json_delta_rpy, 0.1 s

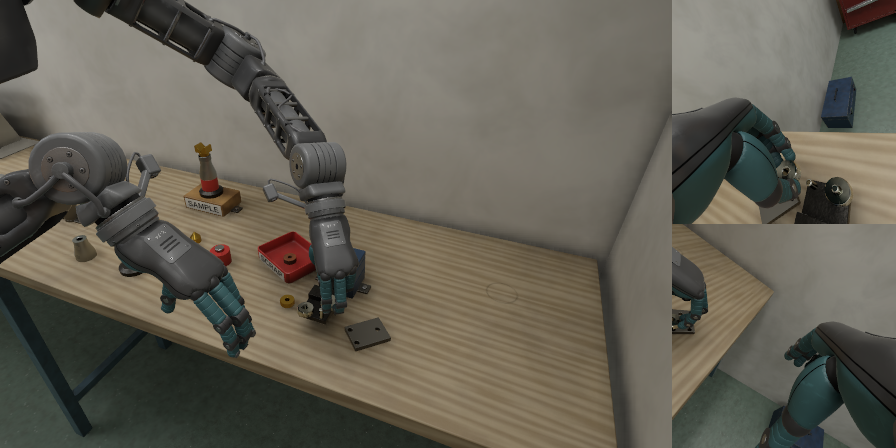R 459 -23 200, 0 0 -100, 100 0 0, 96, tips 15 -12 123, 21 106 124, 4 106 125, -13 107 122. L 535 172 90, 1 -1 -100, -64 77 -1, 20, tips 15 -27 124, 24 -62 125, 6 -64 125, -11 -43 56. Base. Camera 763 -308 597, -34 76 -56, 92 40 -1

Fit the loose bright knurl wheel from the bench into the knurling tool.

{"left": {"position": {"x": -4.1, "y": 0.9, "z": -3.7}, "rotation": {"roll": 0.1, "pitch": 0.1, "yaw": -0.4}, "grip": 0.06}}
